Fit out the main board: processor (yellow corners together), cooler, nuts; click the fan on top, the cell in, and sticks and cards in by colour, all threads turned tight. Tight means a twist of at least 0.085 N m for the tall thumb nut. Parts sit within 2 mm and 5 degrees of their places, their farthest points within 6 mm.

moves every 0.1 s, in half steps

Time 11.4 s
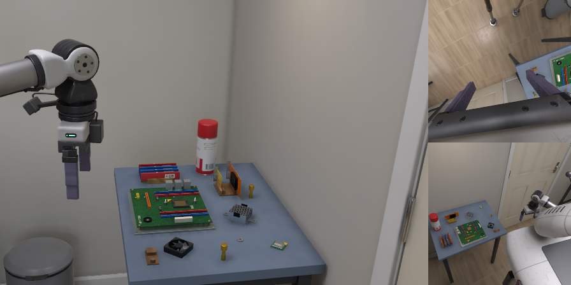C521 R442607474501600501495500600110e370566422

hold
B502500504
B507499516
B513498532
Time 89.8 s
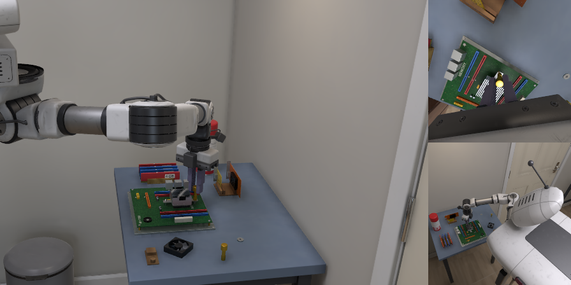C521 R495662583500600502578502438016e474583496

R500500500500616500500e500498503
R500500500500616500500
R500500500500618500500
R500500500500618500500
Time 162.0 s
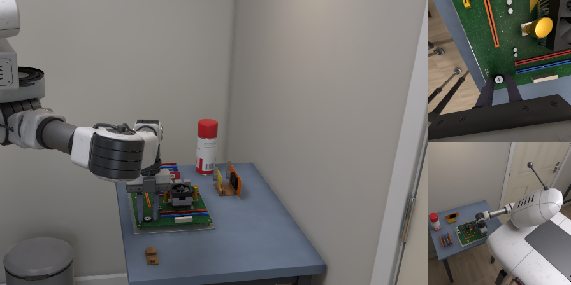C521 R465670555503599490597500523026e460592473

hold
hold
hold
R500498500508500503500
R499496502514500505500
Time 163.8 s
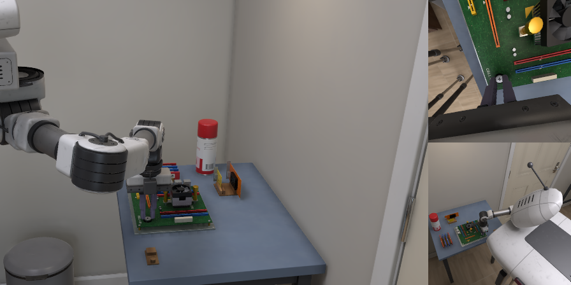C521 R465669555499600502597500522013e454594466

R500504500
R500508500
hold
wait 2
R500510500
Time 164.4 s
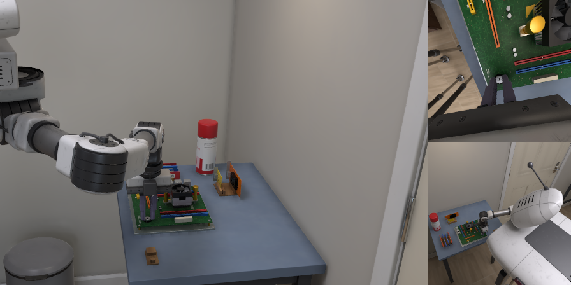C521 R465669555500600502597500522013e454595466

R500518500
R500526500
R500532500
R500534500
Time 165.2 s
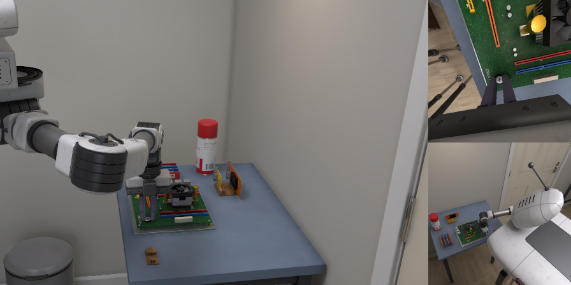C521 R465670555500600502597499523013e454595467

R500504500
R499486502
R500466507500504500500
R502456528500518500500
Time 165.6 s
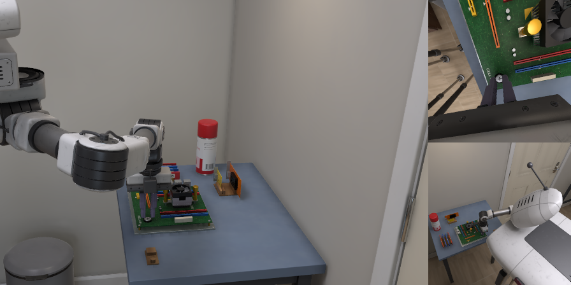C521 R465667556500600502598500522013e454593467

R503462557500534500500
R503478591500554500500
R504492617501570498500
R503498628501578498500
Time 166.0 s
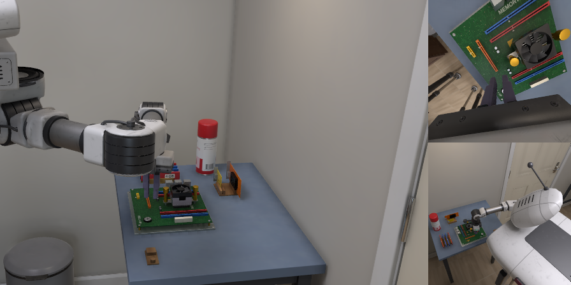C521 R465661570499600502600501492013e468591483

R503500631500582500500
R503498631502582501500e556516633
R501498630503580500500
R501498630501580498500
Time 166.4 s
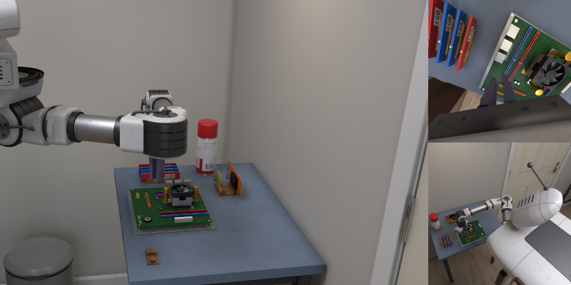C521 R466661600499600502574502433013e481594511

R504498627500580500500
R503498614500572500500
R501500593500558500500
R502504558503536500500
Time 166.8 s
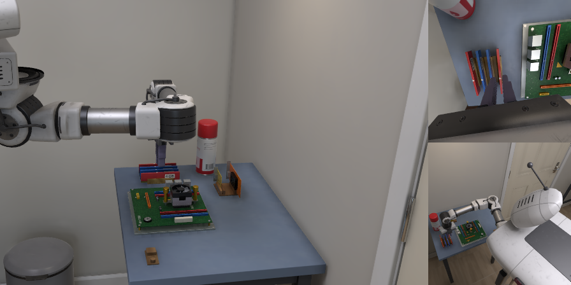C521 R467661624499600501532501405013e483594536

R501510526503518500500
hold
R502502501
hold
hold
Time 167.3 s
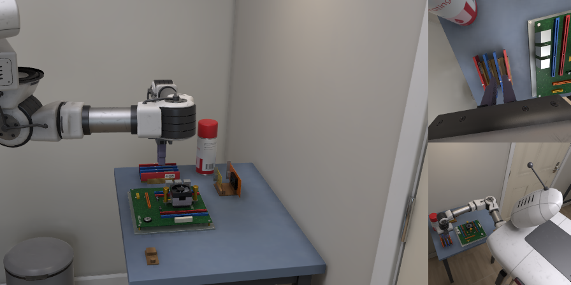C521 R467662628499600502524502403013e483595539

hold
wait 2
R497516498498502499500
R492532497498504499500
R493542500
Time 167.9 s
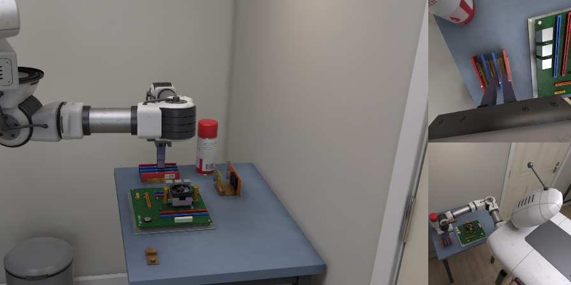C521 R466665627499600501523501403013e483596539

R497538500
R500524500
hold
hold
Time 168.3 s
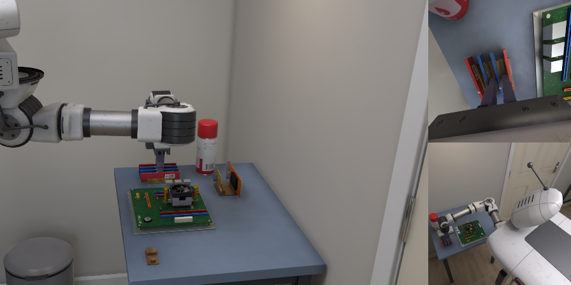C521 R466670628499600501522501403013e483599540

R500500500500500500487
hold
hold
hold
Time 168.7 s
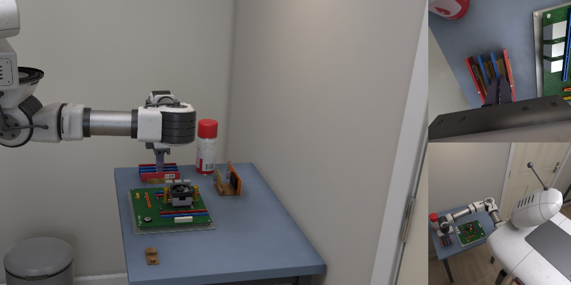C521 R466670628499600501522501403004e483599540

hold
hold
R500488500
R500474500
R500448500
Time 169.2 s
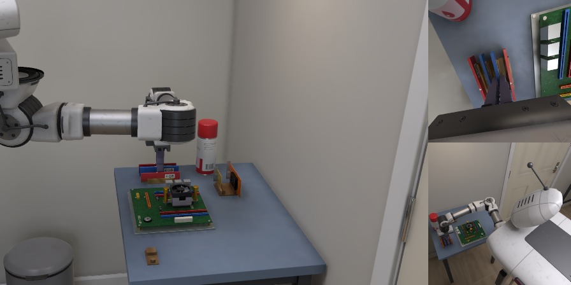C521 R466668628499600501522501403004e483597539

R501430496
R507438483
R517460463499500502500
R533482435
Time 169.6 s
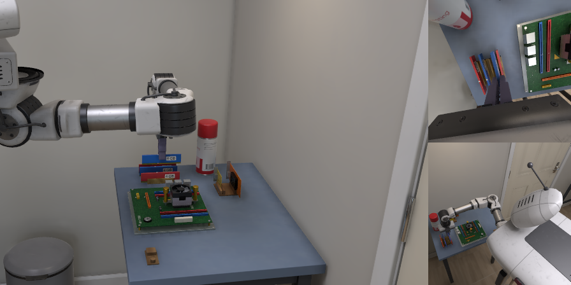C521 R467656624499600501522501403004e483591535

R545494411499500504500
R550500401
R549504402
R538518421499500502500
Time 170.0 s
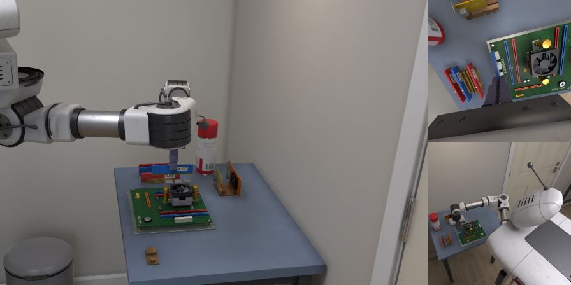C521 R478656602497600501522502403004e481591514

R526532447
R513536475499500502500
R504530491
R501516498
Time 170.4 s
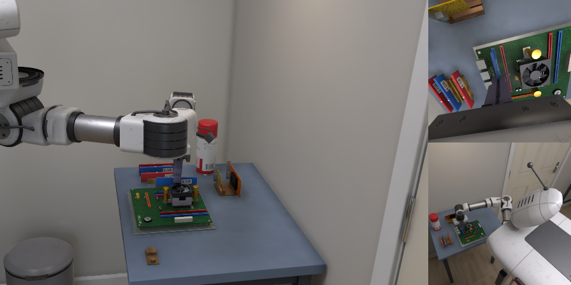C521 R481662597496600501522501403004e480594507

R500506500
hold
hold
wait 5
R500506500500498500500
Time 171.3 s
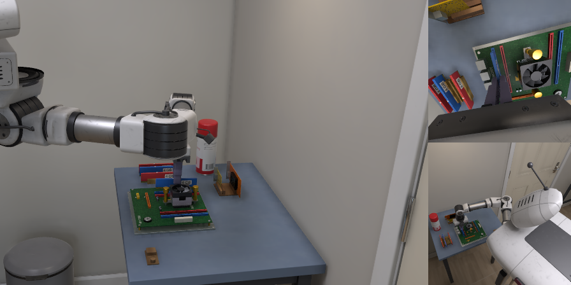C521 R481663597496600501522501403004e480594507

R499512502
R500514503
R503510502
R503506500
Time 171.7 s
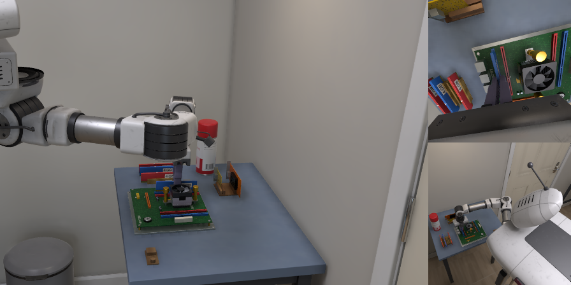C521 R481665597496600501523501403004e480595508

R502504501501500498500
R500504500501500496500
R500504500502500494500
hold
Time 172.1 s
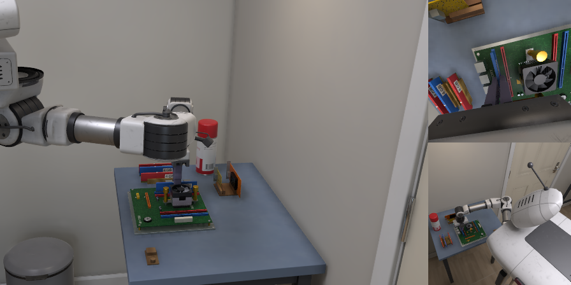C521 R481666597499600502523502403004e480595508

hold
hold
R500510500
R500518500
R500526500
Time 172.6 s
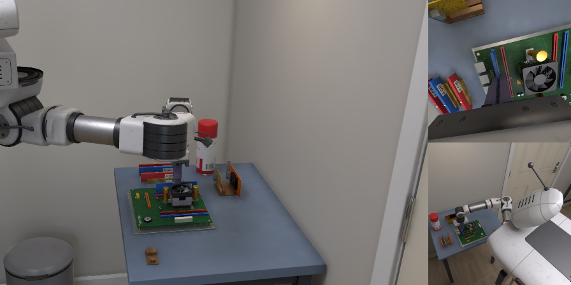C521 R481666597500600502523502403004e480595507

R498534499
R500534500
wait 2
R500524500
R500516500
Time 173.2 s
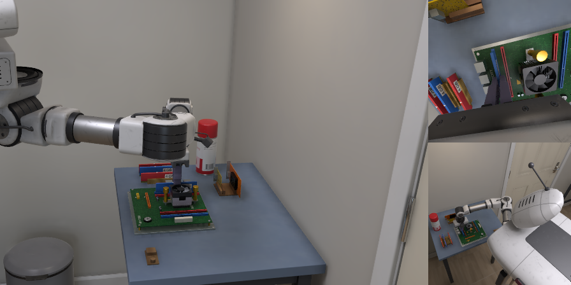C521 R481666597500600502523502403004e480595508

R500506500
R500498500
R500496500
hold
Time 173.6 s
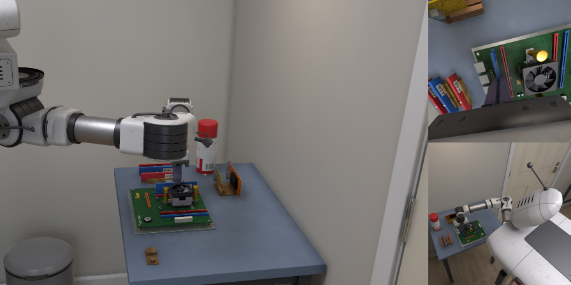C521 R481666597500600502523502403004e480595507

hold
R500498500500498500510
R500500500500498500509
hold
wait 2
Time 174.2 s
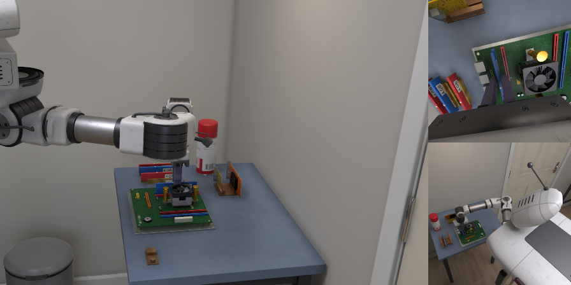C521 R481666597500600502523502403013e480595507

hold
hold
R500486500
R499472502
R496464505
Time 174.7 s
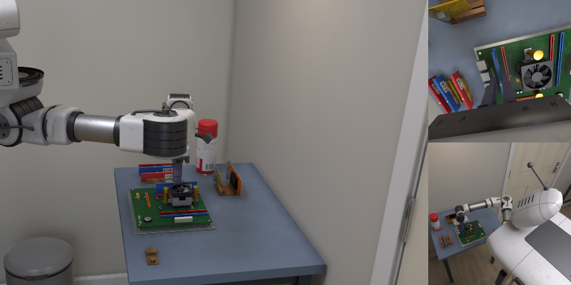C521 R481662598500600502524502403013e480593507

R492468514
R482480541
R468492574
R458500598
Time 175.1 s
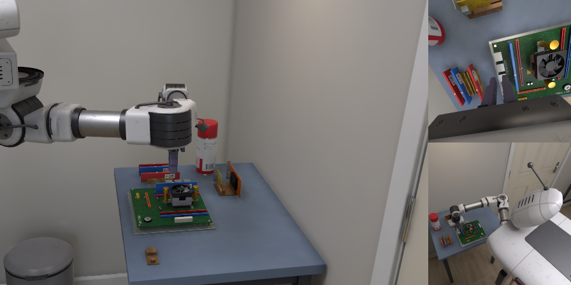C521 R477658606499600502524502403013e481591516

R453502612
R451506611
R456510601
R469516569
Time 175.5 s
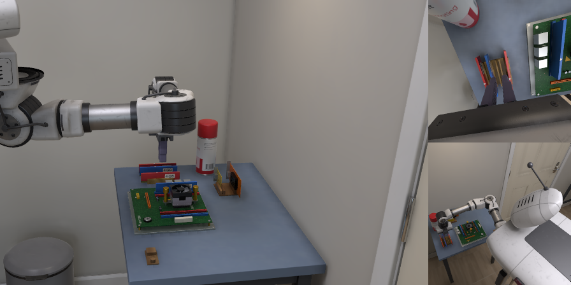C521 R467660628499600501524501403013e483592539

R483518540
R494512515
hold
hold
hold
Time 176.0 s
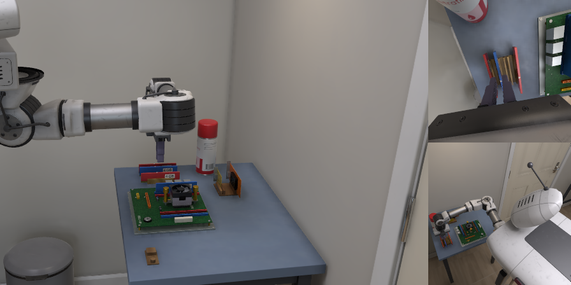C521 R465662634499600501524501403013e483593545

hold
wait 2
R497516498499500502500
R494532498499502502500
R496540499
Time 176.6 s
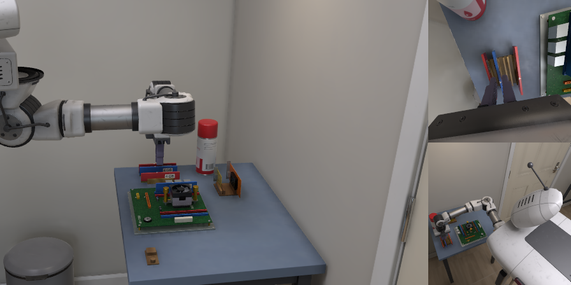C521 R464665633498600501523501403013e483595545

R498536499
R500522500
R500508500
hold
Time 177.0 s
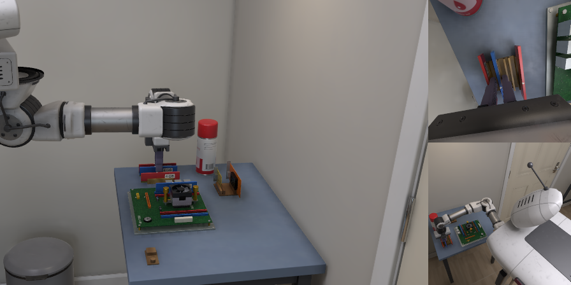C521 R464670633498600501523501403013e483598546

R501500498500500500487
hold
R500500500
hold
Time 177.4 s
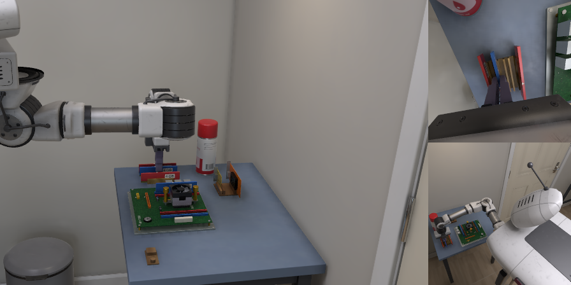C521 R464670633498600501523501403004e483598545

hold
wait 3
R500488500
R500470500
R500440500
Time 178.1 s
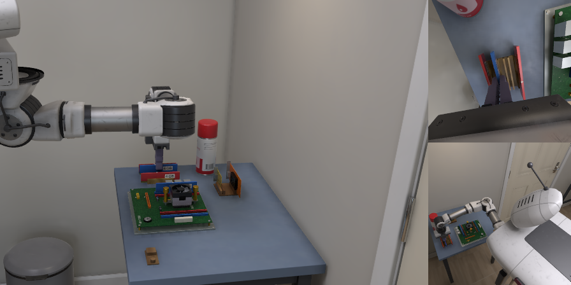C521 R464669633498600501523501403004e483596545

R500418497
R505414486
R510430470
R522458437
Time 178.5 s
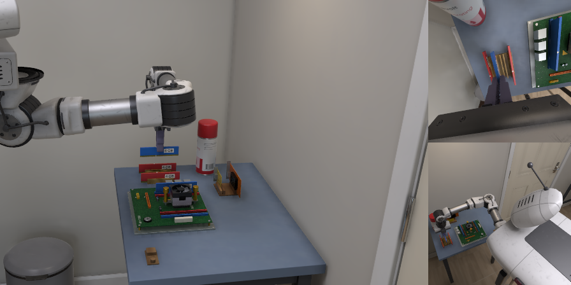C521 R465651630499600501523501403004e482587541

R534484406499500502500
R541498386
R542500382498500503500e489508380
R541500379
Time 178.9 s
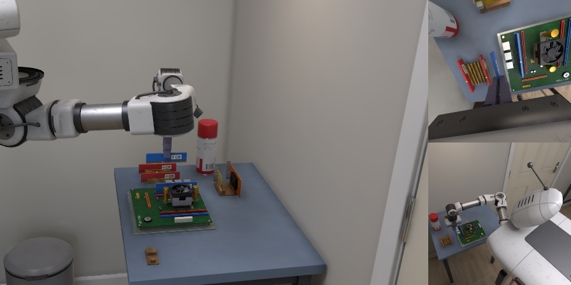C521 R473649608498600501523501403004e481586518

R541500379
R541500379500500503500
R543502380
R542508382499500502500
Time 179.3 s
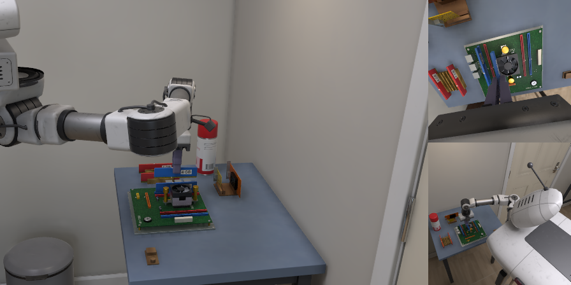C521 R481649586497600501523502403004e473587493

R539518390e449514411
R530542415499500502500e462530437
R519562444
R510558473
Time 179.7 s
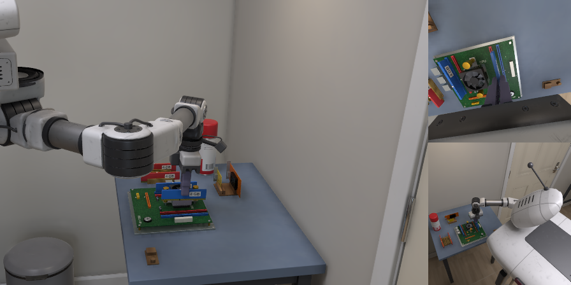C521 R488657564496600501523502403004e464593478

R504540491
R500520500
hold
hold
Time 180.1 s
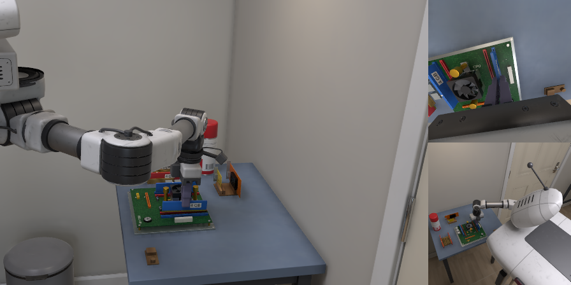C521 R489663563496600501523502403004e464595477

hold
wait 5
R500506500
R501512498499498502500
R503514500
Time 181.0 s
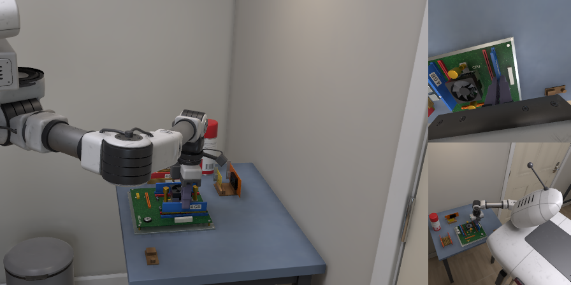C521 R489664563495600500523501403004e464595478

R504510501500500500500
R502506501500500497500
R502504501501500496500
R500504500501500496500
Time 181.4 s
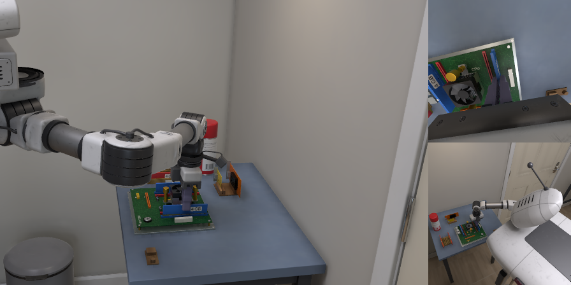C521 R489665563497600500523501403004e465596478

R500504500504500495500
hold
hold
hold
R500510500
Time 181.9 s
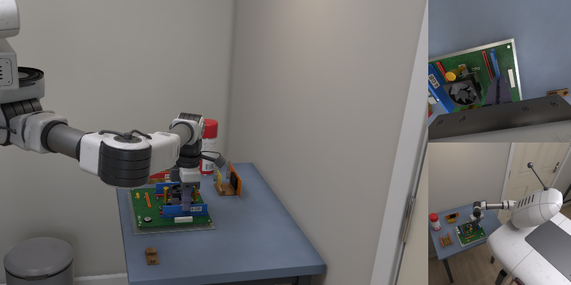C521 R489665563499600502523502403004e464596477

R500518500
R500526500
R500532500
R500534500
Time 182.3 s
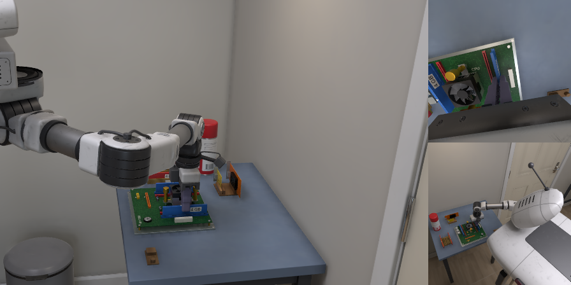C521 R489666563499600502523502403004e464597477

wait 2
R500524500
R500516500
R500506500
R500498500
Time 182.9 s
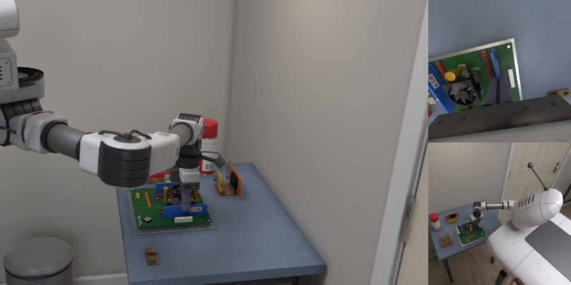C521 R489666563499600502523502403004e464596477

R500496500
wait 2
R500498500499500502510
R500500500499500502509
hold
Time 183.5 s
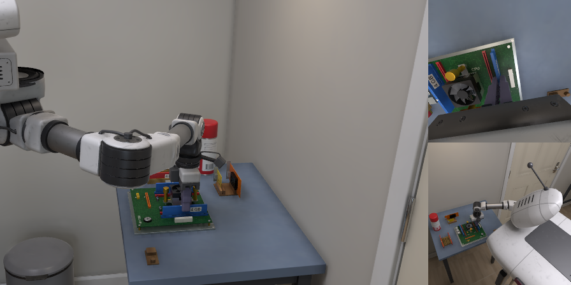C521 R489666563499600501523502403004e464596477

hold
hold
hold
hold
hold
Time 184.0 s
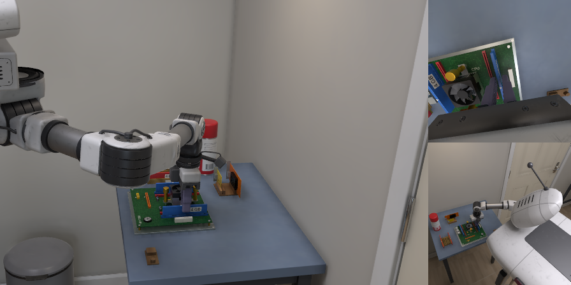C521 R489666563499600501523502403013e464596477

R500488500
R499472502
R498452503
R496444512
